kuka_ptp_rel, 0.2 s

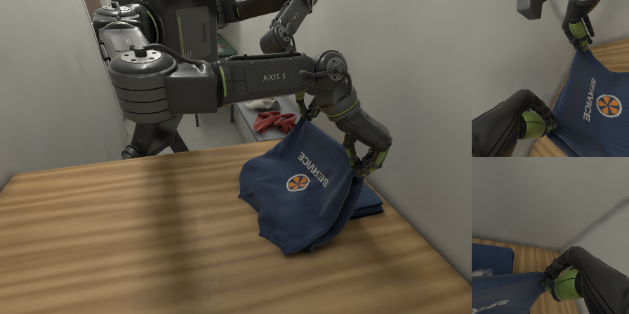R joints 85 39 -87 86 56 -59 47, 635 -179 231, 8 0 -100, 99 13 8, 0, tips 19 42 123, 23 57 127, 8 49 127, -12 47 121, -28 50 109. L joints 106 14 -111 110 56 -77 106, 479 -5 230, 8 1 -100, -100 -3 -8, 0, tips 14 -47 124, 16 -62 127, 4 -59 126, -12 -48 120, -28 -53 109. Torso joints 464. Base. Camera 562 -639 547, -34 70 -62, 89 45 2

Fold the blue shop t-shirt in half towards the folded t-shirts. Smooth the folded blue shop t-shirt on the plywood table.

R: PTP_REL {A1 -1.01, A2 -2.07, A3 -0.10, A4 -2.54, A5 -0.74, A6 1.26, A7 -0.14}
L: PTP_REL {A1 -1.14, A2 1.33, A3 -1.08, A4 -0.58, A5 -1.73, A6 1.45, A7 -0.71}
